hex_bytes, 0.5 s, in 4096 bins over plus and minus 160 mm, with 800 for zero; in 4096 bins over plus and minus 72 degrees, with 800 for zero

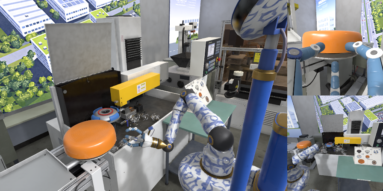R -117 589 835, -94 -34 -4, -21 47 86, 48, tips 0 -32 146, 27 16 146, -28 16 147. Base. Camera 947, -1 38 93, 100 4 0

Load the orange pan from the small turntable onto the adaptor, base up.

7D17DD8877E57D5805A97800800800800800800800800800800800800
